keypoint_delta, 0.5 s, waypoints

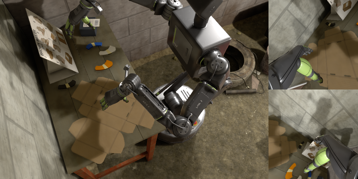R -276 793 771, 0 100 0, -91 0 -41, 96, tips 15 -12 123, 21 106 124, 4 106 125, -13 107 122, -28 104 102. L -123 1010 494, 7 100 0, 100 -7 7, 96, tips 15 12 123, 21 -106 124, 4 -106 125, -13 -107 122, -28 -104 102. Base. Camera 1995, -2 87 49, 100 2 0

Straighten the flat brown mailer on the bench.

R500500500500500500500500500 L577596517486507510485493516 B500500500
